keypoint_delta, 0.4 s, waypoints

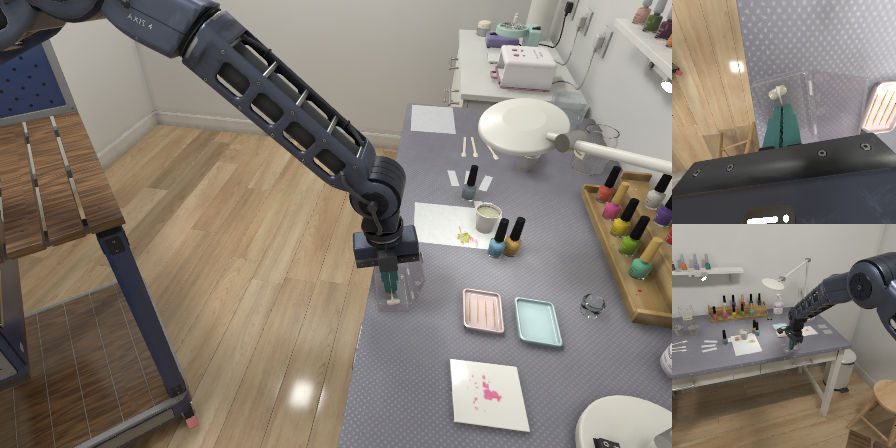R 106 607 568, 17 99 0, 99 -17 0, 1. Camera 1380, 0 63 78, 100 0 0

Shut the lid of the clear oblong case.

R499491500492501500508498500
